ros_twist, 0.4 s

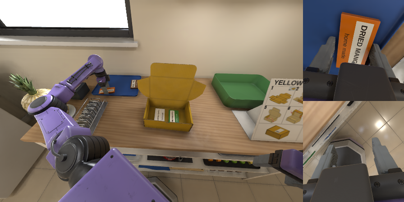R 390 -204 136, 26 0 -97, 0 -100 0, 67. L 368 673 21, 0 0 -100, -66 -75 0, 66. Base. Head 38 46. Camera 114 49 503, 55 43 -72, 62 -79 0

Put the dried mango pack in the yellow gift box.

right_twist: {linear: {x: 0.000, y: 0.000, z: 0.000}, angular: {x: 0.00, y: 0.00, z: 0.00}}
right_gripper: {position: 0.067}
left_twist: {linear: {x: 0.001, y: 0.002, z: 0.004}, angular: {x: 0.00, y: 0.01, z: -0.01}}
left_gripper: {position: 0.053}
cmd_vel: {linear: {x: 0.000, y: 0.000}, angular: {z: 0.000}}
head: {pan: 0.00, tilt: 0.00}
